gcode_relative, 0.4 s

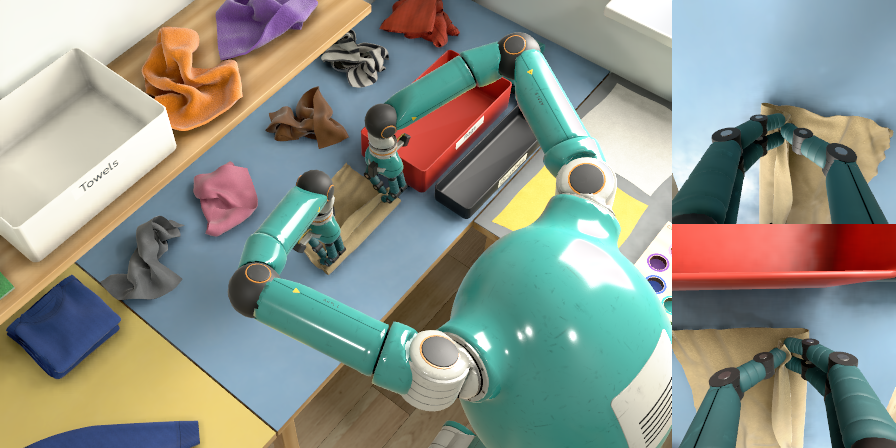R 506 -164 34, -4 0 -100, -100 -3 4, 0, tips 0 -6 143, 12 8 145, -12 7 145. L 504 49 34, -3 -1 -100, 100 3 -3, 0, tips 0 5 143, 12 -7 145, -12 -7 145. Base. Camera -223 768 1614, 39 -41 -82, -76 -65 -4

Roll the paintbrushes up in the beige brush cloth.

T1 G91 G1 X0.0 Y0.0 Z0.0 A0.0 B0.0 C0.0 S0.5
